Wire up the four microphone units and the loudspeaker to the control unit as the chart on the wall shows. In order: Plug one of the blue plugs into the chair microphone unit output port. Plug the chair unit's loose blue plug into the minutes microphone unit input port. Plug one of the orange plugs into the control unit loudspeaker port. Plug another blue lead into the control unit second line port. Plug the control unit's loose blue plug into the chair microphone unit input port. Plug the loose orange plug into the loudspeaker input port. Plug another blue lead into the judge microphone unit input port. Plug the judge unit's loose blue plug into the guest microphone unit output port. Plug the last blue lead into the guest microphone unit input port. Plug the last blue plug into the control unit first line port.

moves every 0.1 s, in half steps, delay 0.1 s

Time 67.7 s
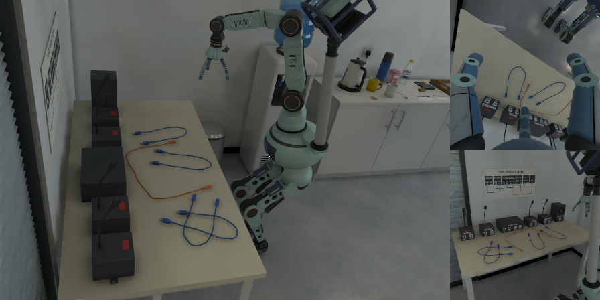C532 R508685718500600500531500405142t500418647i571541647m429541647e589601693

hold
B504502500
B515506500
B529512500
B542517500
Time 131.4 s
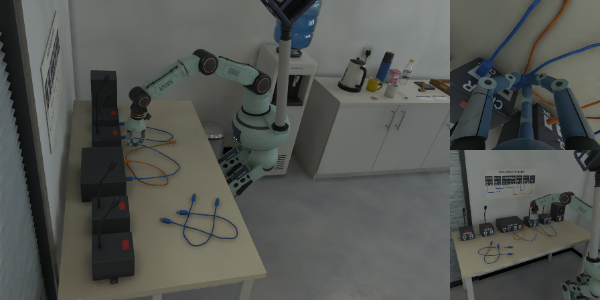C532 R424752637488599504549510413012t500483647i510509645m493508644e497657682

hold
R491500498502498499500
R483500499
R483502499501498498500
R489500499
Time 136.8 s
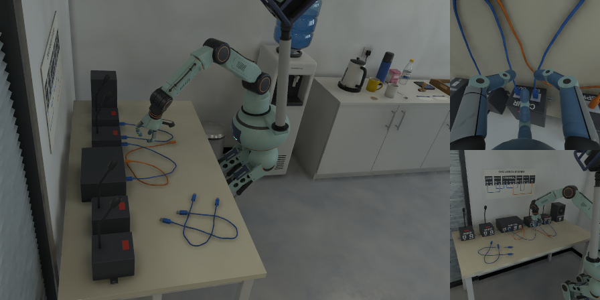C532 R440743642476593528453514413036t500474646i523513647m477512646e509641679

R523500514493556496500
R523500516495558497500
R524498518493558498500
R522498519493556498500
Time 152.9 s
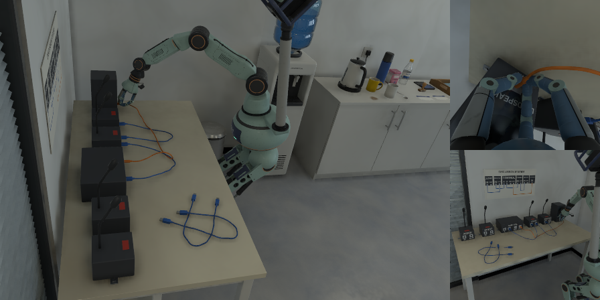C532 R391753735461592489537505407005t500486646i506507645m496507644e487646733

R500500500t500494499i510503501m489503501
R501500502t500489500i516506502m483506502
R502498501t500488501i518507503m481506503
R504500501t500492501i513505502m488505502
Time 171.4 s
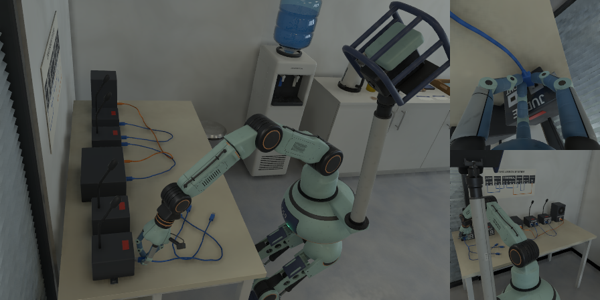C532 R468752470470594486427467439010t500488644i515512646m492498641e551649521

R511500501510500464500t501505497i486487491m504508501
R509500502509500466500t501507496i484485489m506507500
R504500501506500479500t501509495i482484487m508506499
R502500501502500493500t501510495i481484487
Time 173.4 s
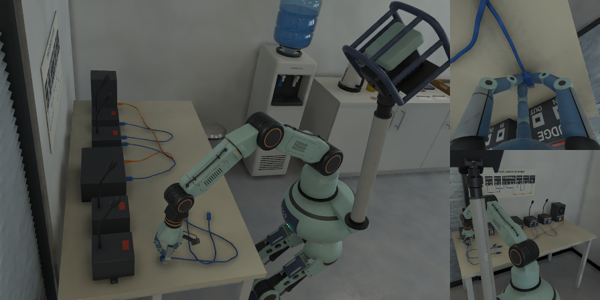C532 R484758478490599497423490437011t500487644i515511646m491500643e552648521

R499508498t500499500i501500500m499500500
R500504500t500497500i503501500m497502500
R498506501t500495500i504502500m495503501
Rt500490501i507503500m488511503
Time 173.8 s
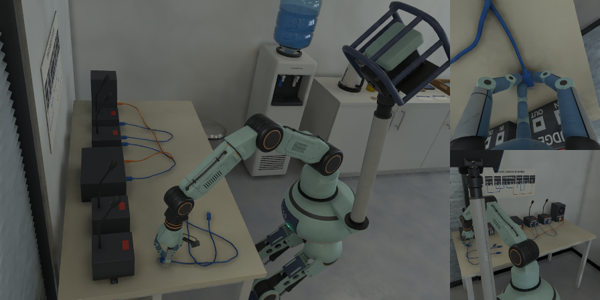C532 R484760478490599497423491437016t500485645i518513647m490500642e552649520

R500500500i506502500m489511504
R500498500i503500500m492509503
R500494500t500497501i500499500
R500488500m498502501
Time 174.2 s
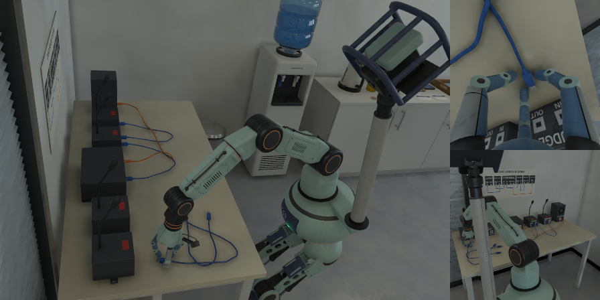C532 R484760478490599497423491437034t500476646i523514647m479511646e552649520

R500480500m499502500
R500476500i500499500
R500476500
R500486500
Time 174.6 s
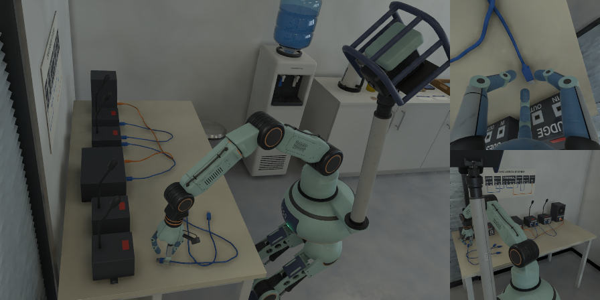C532 R484756478490599497423490437036t500474646i522514647m478513646e553647521

R500494500
hold
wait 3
R500498500
hold
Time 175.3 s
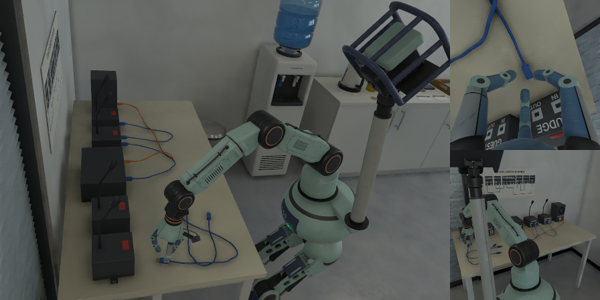C532 R484754478490599497423491437036t500474646i523513647m478513646e553646521

hold
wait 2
R504478513500508500500
R509456531500518500500
R516448556500532500500
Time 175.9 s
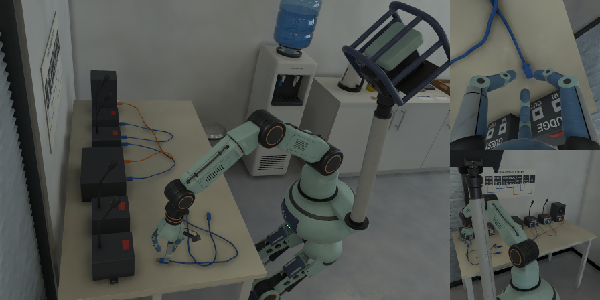C532 R484752479490599498421490439036t500474646i523513647m478513646e554644522

R522456577500542500500
R524472591500548500500
R527488598500550500500
R527504600501550502500
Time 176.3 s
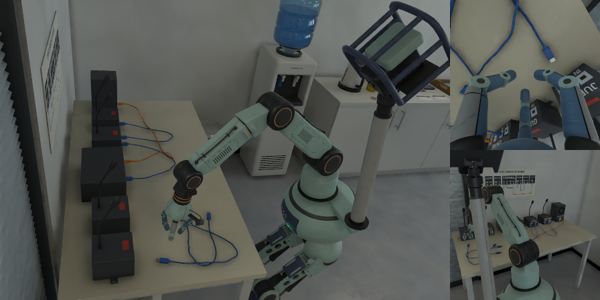C532 R488743492489599500409490460036t500474646i523513647m478513646e559631531

R527518598502548501500
R523530585502544499500
R519540574502540499500
R516540554502530499500
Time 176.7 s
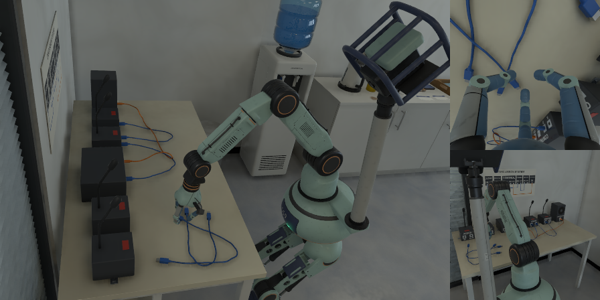C532 R495746516489599504401488501036t500474646i523513647m478513646e562625539

R511536538500518500500
R506524521501508502500
R502510508
R500502500
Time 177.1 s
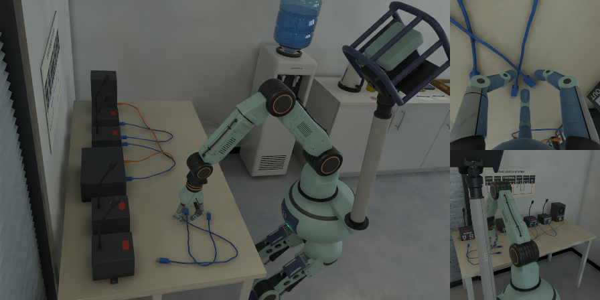C532 R498753526489599506402488516036t500474646i523513647m478513646e560626541

hold
hold
R493504510499498498500t500503500i497499500m502498500
R483508522499498496500t500504499i495497498m504497499
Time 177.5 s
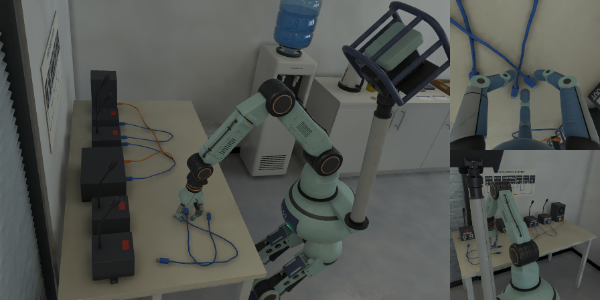C532 R498754526489599507402488516036t500474646i523513647m478513646e560626541

R480516525498498494500t500502500i498499500m502499500
R481520522497498497500t500505499i493496498m506497498
R489520514498498499500t500499501i501501501m499501501
R496518507t500503499i496497499m505497499
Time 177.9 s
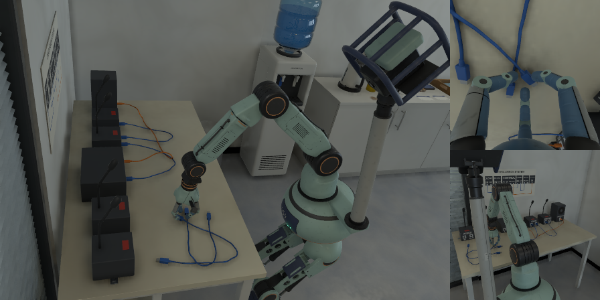C532 R494757531492600505401491515025t500479646i517510645m482510645e556630543

R497514503t500503501i498499501m501499501
R498510501m503498501
R500506500t500503501i497499501m502499501
R500508500t500499500i502501500m504498500
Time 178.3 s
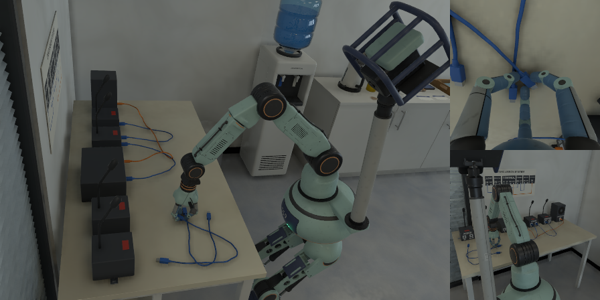C532 R493759531492600505401492514022t500481646i516509646m483509646e554631543

Rt500499500m502499500
Rt500506498i492495496m508496496
R498508501t500512495i484491492m514492492
Rt500516493i479488489m518490489
